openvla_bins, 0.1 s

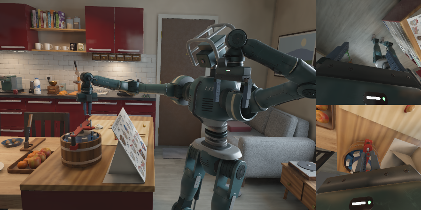R -415 48 1359, -4 98 19, 85 -7 52, 14. L 251 -13 804, -3 98 20, -58 -18 80, 110. Base. Camera 564, 3 -98 -20

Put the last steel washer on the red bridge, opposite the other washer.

127 131 129 128 128 127 1 128 128 128 128 128 128 255 128 128 128
